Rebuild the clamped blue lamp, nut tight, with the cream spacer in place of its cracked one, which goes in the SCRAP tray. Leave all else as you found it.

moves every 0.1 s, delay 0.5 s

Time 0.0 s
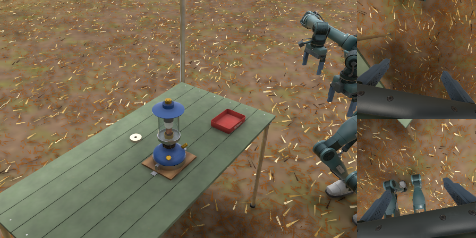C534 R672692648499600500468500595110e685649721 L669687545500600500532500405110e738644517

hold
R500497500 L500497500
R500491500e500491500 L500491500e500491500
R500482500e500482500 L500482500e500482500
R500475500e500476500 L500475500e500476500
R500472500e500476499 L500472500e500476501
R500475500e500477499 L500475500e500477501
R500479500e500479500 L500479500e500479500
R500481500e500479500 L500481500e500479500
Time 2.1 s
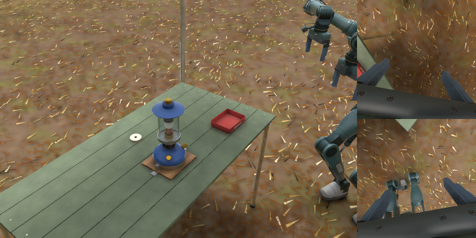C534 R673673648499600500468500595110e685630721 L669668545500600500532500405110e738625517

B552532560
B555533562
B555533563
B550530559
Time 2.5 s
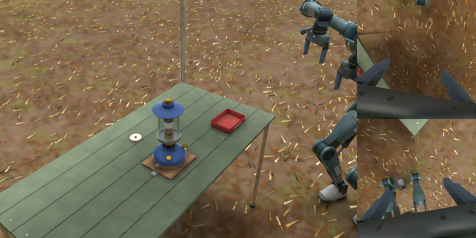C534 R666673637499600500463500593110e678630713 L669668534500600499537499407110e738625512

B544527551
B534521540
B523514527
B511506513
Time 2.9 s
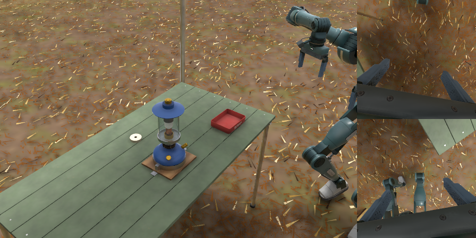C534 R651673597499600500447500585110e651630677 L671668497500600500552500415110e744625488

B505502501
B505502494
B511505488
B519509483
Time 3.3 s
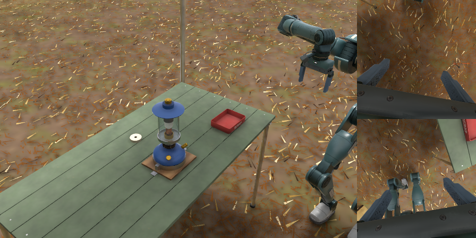C534 R644673564499600500436499577110e631630640 L678669467501600500564500423110e752625468

B525512478
B531514474
B535516469
B540519464
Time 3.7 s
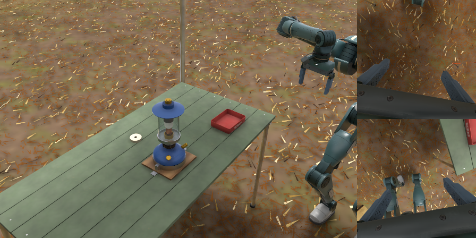C534 R643673562499600500436500577110e629630634 L677668465500600500564500423110e752625464

B545521459
B550522456
B554524452
B558525449
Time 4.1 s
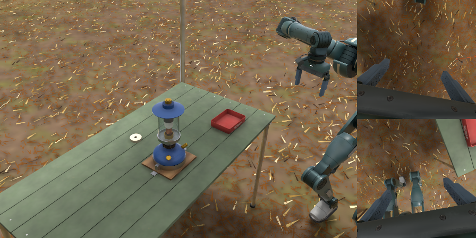C534 R637673558499600500441500581110e627630632 L664668459500600500559500419110e740625454

B560526446
B563527444
B566529441
B568529440
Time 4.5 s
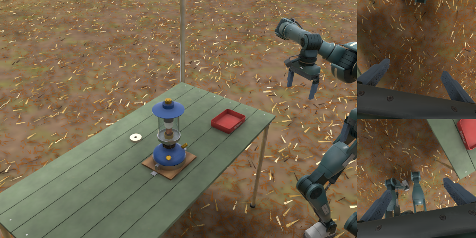C534 R625673552499600500451500587110e625630627 L640668451500600500548500413110e717625438

B569529438
B570530438
B571530437
B570530438
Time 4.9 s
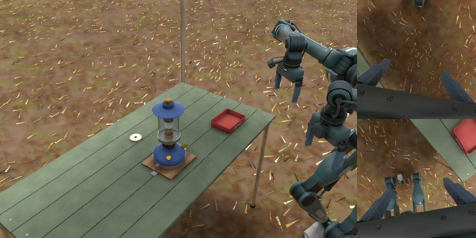C534 R608673548499600500466500594110e620630621 L607668445500600500534500406110e682625420

B570530438
B569529439
B567529440
B564528443
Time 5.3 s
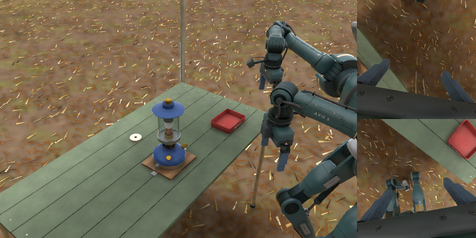C534 R589673545499600500483500599110e614630616 L569668444500600500516499401110e638625407

B562527444
B559525447
B556524450
B551523455
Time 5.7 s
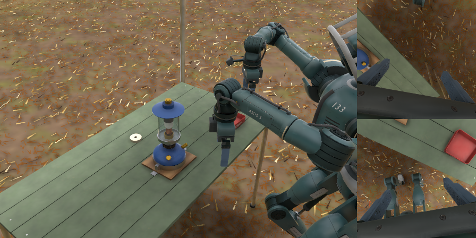C534 R569673546499600500501500600110e606630611 L532668450500600500499500400110e593625402

B547521458
B542519462
B537517466
B532515471
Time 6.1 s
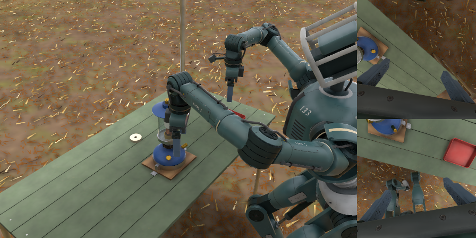C534 R552673550500600500517500599110e599630609 L500668462500600499483500402110e552625404

B527513476
B522510481
B516508485
B510505491
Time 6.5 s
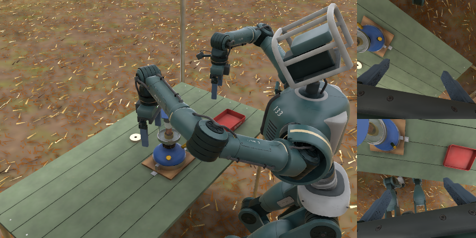C534 R540673555500600500529500596110e593630607 L478668473500600499471500404110e521625410

hold
hold
hold
hold
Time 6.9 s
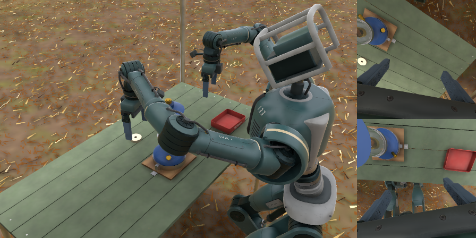C534 R533673559500600501535500594110e589630607 L466668481500600499465500406110e503625415

hold
R497497499500503500460 L500500500500522500500
R495494497500506500460 L500500500500544500500
R490490494500510500460 L500500500500555500500e497506500
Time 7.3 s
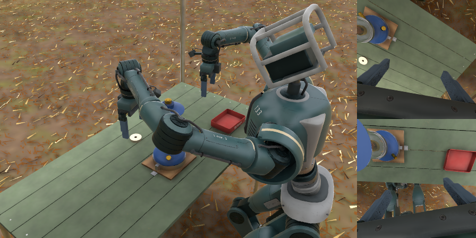C534 R532673559500600501536500593110e589630607 L464668482500600499464500407110e499625417

R486486492500514500460 L500500500500556500500
R483484491500516500461 L500500500500556500500
R482485491500517500500 L500501500500555500500e498505500
R481486490500518500500 L499500500500556500500
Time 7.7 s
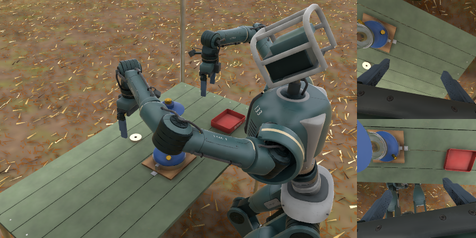C534 R532672559499600501538500592103e588630607 L465668482500600499446500416110e499626417

R480488489500518500500 L500499500500556501500
R478491488500518500500 L500500500500556500500e499505500
R477493488500518500500 L500501500500556500500
R476496487500518500500 L500500500500556500500
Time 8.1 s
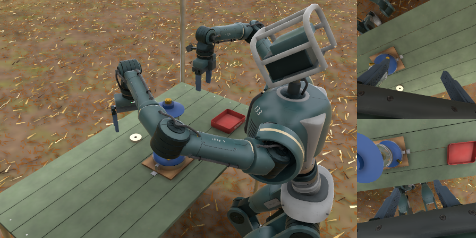C534 R526666555500600501556500583067e583626603 L464668482500600500402500480110e498629417

R475498486499518500500 L500500500500556500500e498504501
R473501486499517500500 L500500500500555500500
R473502486500517501500 L500501500500552501480
R473502486500518501500e481494478 L502504502501535503500
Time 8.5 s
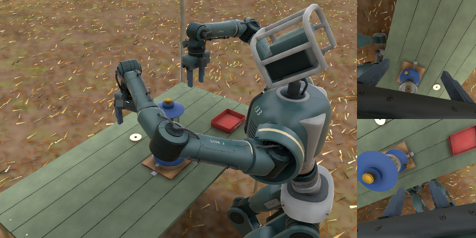C534 R517662551500600501576499566050e576621597 L464668482500600500417500556110e497631417

R473502486500518500500 L505508503503516505500
R474501486500517500500 L509515507506507508500e502505483
R476503487500515500500 L512521510509506511500
R481502490500512501500 L515524512510507513500
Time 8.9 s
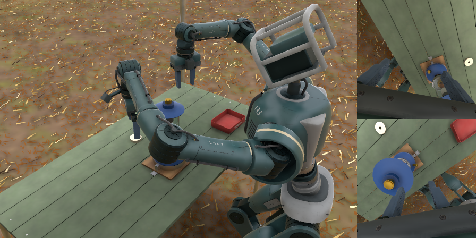C534 R506661545501600500590500544050e568618589 L464668482500600500482500598109e496633417

R488501493500511501500 L516524512510508513500
R494500497500525500500 L516525513511508513500
R498500499500541500500 L516524512511508513500
R500500500500550500500 L516524512511508513500
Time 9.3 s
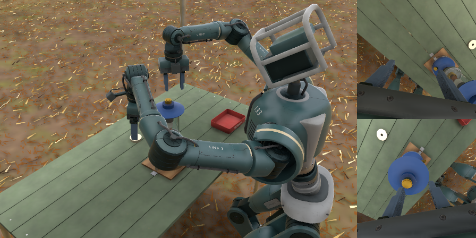C534 R495662539501600500598499520050e559617580 L467673484492599506508495600090e496636413

R500500500500552500500e505489494 L516524512510508514500
R500500500500552500500 L516524513510508514500
R500499500500552499500 L516524512510508515500
R500500500500553499500 L516524512509507515500
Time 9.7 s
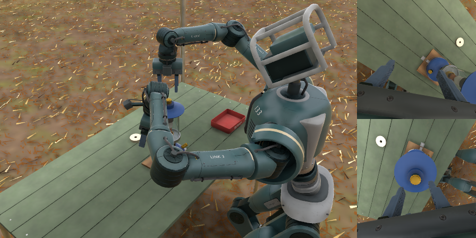C534 R491662537500600500600500491050e555617575 L473683489474594523521483596090e497641404

R500500500500553500500 L516523512508506516500
R500500500500553500500e505488491 L516523512508505517500
R500500500500553499500 L517523512508505517500
R500500500500553499500 L516522511508505517500
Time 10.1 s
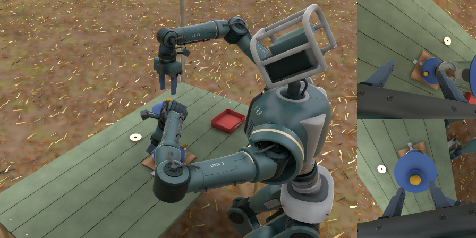C534 R491662537500600500567500426050e557613572 L480693495460583539537475590090e499649398

R500500500500552499500 L516521511508505517500
R500500500500552500500 L516521513508505517500
R500500500501552500500 L516520514507505518500e500533517
R500500500501553499500e502495494 L514517517507504518500
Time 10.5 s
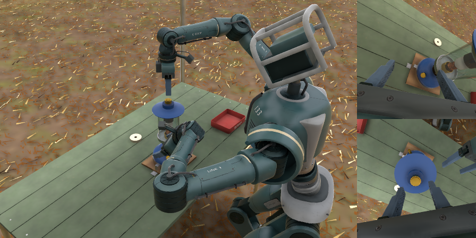C534 R491662537500600500498500400050e559609570 L487703500446566552550475583090e498658398

R500500500500553499500e499500500 L513514520507504518500
R500500500500553499500 L512513523507504518500
R500500500500552500500e500500500 L511510525507503518500
R500499499500552500500 L510507526507502518500
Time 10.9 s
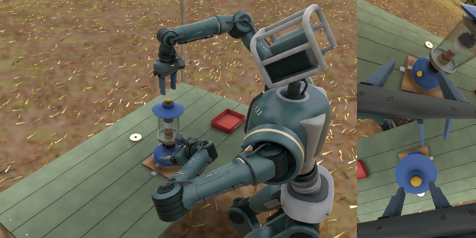C534 R491662537500600500430500428050e561605566 L494712505437546563561480576090e498671402

R500500501500549500500 L508505527507502517500
R500500501500532500500 L506504522505501513500
L504502515503501508500
L502501508501501504500
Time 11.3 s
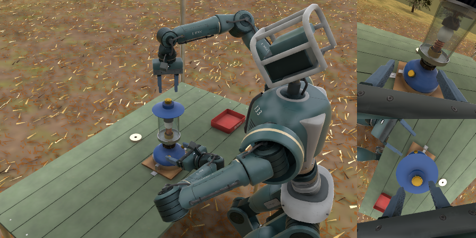C534 R491662537500600500400500496050e561603564 L500718513432523570569490571090e498684412

hold
R500500499500500500500
L500500499500500500500
hold
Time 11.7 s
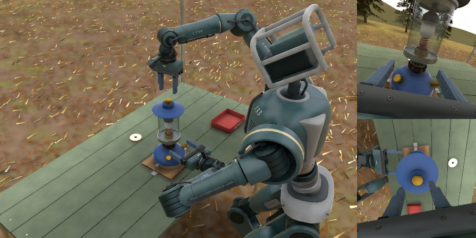C534 R491662537500600500413500549050e562602562 L503720523431502572572499570090e500694424

R500501500500500500497 L500500500
R500506501
R499512502
R499518503
R499522503
R500520502
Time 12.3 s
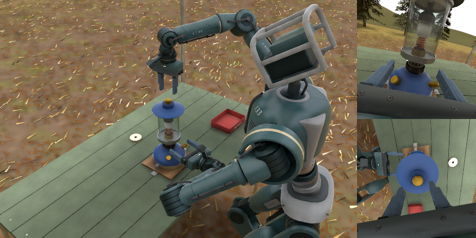C534 R491662537500600500413500550050e562602562 L503721524431500572572500569090e501695426

R500516501
R500511500
R500509500
R500506500
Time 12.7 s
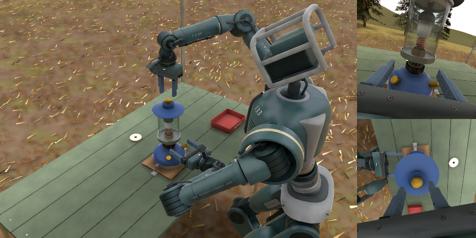C534 R491667537500600500413500549047e561603563 L503721524431500572572500569090e501695426

hold
hold
R500499500500500500460
R500499500500500500460
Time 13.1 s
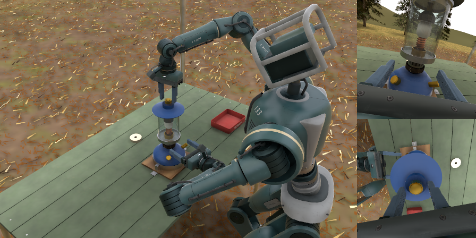C534 R491674538500600500413500549047e560605565 L503721524431500572572500569090e501695426

R500500500500500500460
R500500500500500500466
hold
hold
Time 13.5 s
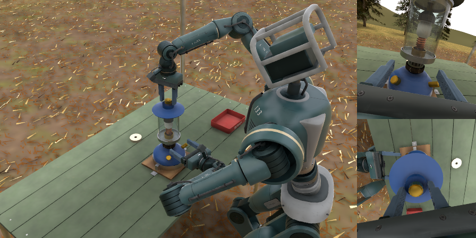C534 R491675538500600500413500549047e560605565 L503721524431500572572500569090e501695426

hold
hold
R499500500500478500500e496511512
R499500501500456500500
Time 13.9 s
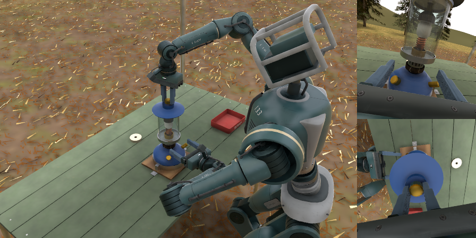C534 R491675538500600500413500549027e560605565 L503721524431500572572500569090e501695426

R499500501500445500500
R499500501500443501500
R499500501500443501500
R500500501500444501500
R500500501500444501500
R500500501499444501500
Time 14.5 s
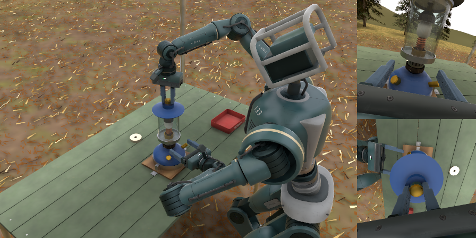C534 R491675537500600500403500523027e559608569 L503721524431500572572500569090e501695426

R500500501499444501500
R500500501499445501500e498508506
R500500501499445501500
R500500501499444501500
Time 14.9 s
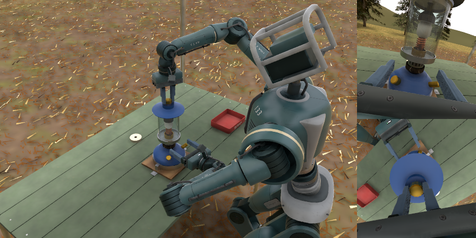C534 R491675537500600500416500446026e557614573 L503721524431500572572500569090e501695426

R500500501499444501500
R500500501500445500500e498508504
R500500501500445500500e500503502
R501500501500444500500
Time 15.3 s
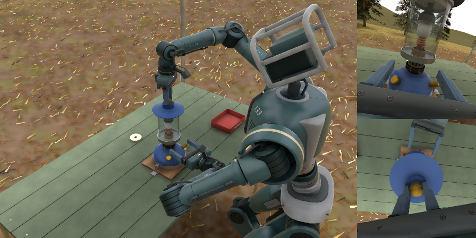C534 R491675537500600500480500402026e555618576 L503721524431500572572500569090e501695426

R501500502500444500500
R501500502499444501500
R500500502499445501500e499507504
R500500502500444500500
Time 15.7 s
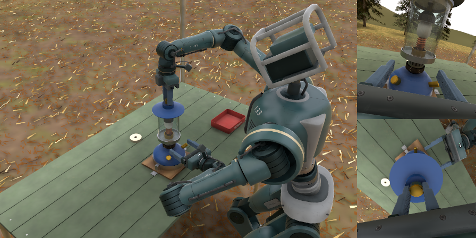C534 R491675537500600500556500417026e554622578 L503721524431500572572500569090e501695426

R500500502501444501500
R500500502500444501500
R500500502500445501500
R500500502500445501500e499505502
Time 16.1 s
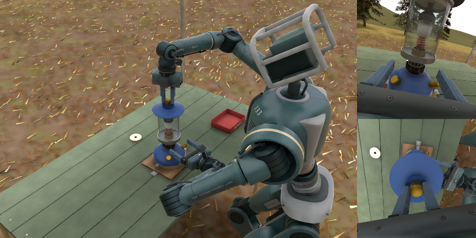C534 R491675537500600500598500482026e553625579 L503721524431500572572500569090e501695426

R500500502500445501500
R500500502500447501500
R500500502500466501500
hold
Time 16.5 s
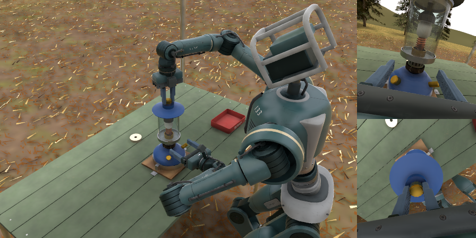C534 R491675537500600500582500558026e552629580 L503721524431500572572500569090e501695426

R500500502500498500500
hold
hold
R500500502500500500510
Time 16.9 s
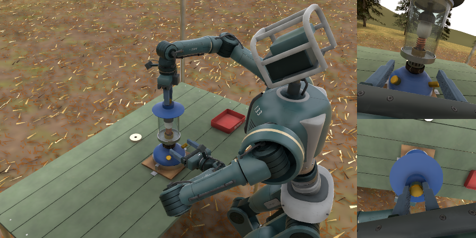C534 R491675537500600500518500598026e551631580 L503721524431500572572500569090e501695426

hold
hold
hold
R500500499500504500500
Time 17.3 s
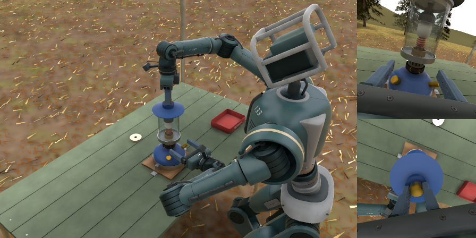C534 R491675537500600500506500600026e551632581 L503721524431500572572500569090e501695426

R500500499500523500500
R500500499500543500500
R500500499500553500500e503491498
R500500500500555500500
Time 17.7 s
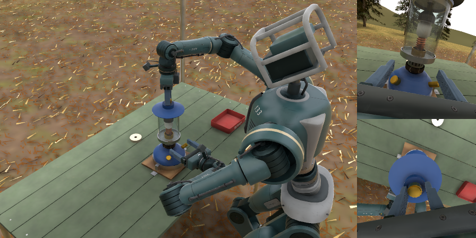C534 R491675538500600500506500600036e551632581 L503721524431500572572500569090e501695426

R500499500500555499500
R500500500500556499500
R500500500500556500500
R500500500500556500500e504489498
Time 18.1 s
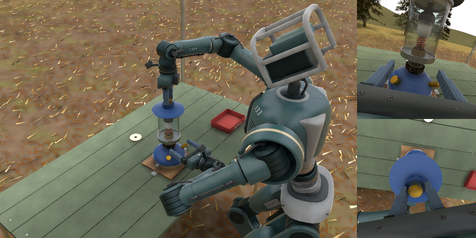C534 R491675538500600500536500593036e551631581 L503721524431500572572500569090e501695426

R500500500500555500500
R500500500500555500500
R500500500500556499500
R500500500500555499500
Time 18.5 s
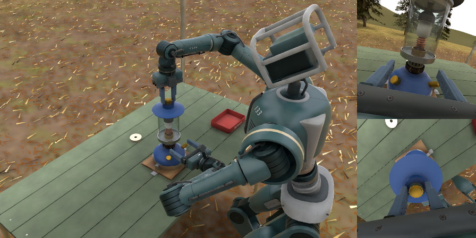C534 R491675538501600500591499541036e552628580 L503721524431500572572500569090e501695426

R500500500500555499500
R500500500500556500500e504488495
R500500500500556500500
R500499500501555500500
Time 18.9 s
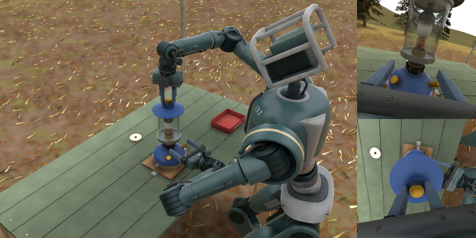C534 R491675538500600500593500463036e554624579 L503721524431500572572500569090e501695426

R500500500500555499500
R500500500500556499500
R500500500500556499500
R500500500500555500500
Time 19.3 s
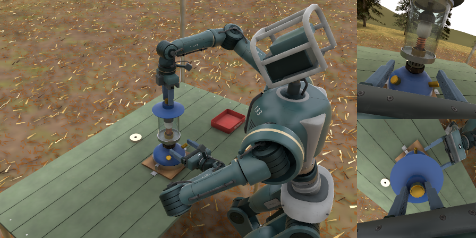C534 R491675538500600500539500408036e555620577 L503721524431500572572500569090e501695426

R500500500500555500500e504486490
R500500500500555499500
R500499500500556499500
R500500500501555499500
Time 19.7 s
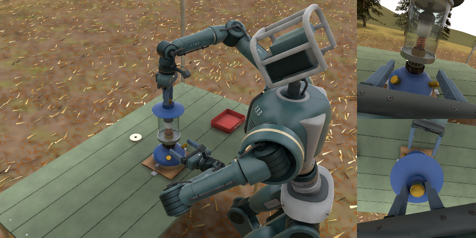C534 R491675538500600500461500408036e556616575 L503721524431500572572500569090e501695426

R500500500501555499500
R500500500500552500500
R500500500500534500500
hold
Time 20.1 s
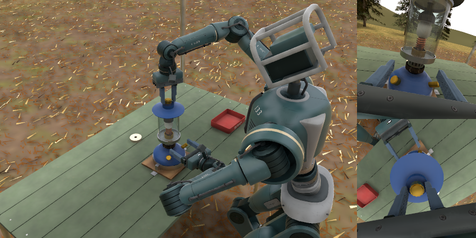C534 R491675538500600500407500463036e558611571 L503721524431500572572500569090e501695426

R500500500500502500500
R500500500500500500464
hold
hold
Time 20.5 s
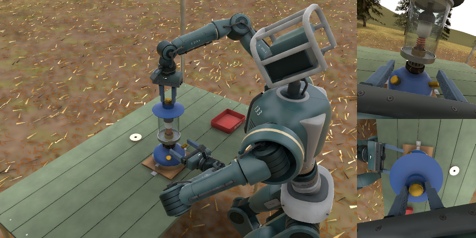C534 R491675538500600500408500539036e559607567 L503721524431500572572500569090e501695426

hold
R499500500500496500500
R499500500500478500500
R499500500500458501500
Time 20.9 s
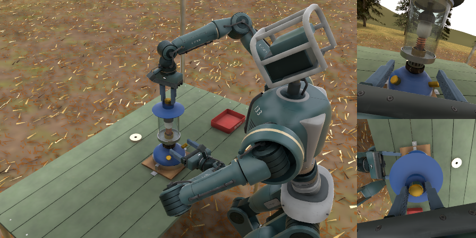C534 R491675538500600500413500550032e559606566 L503721524431500572572500569090e501695426

R499500500500446501500
R500500500500444501500e497510510
R500500500500444501500
R500500500500444500500
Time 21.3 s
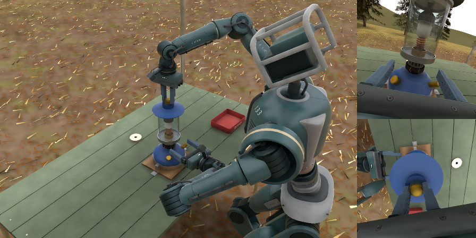C534 R491675538500600500412500548026e559606566 L503721524431500572572500569090e501695426

R500500499499444500500
R501500499499444500500
R501500500499445501500e498509508
R501500500499445501500
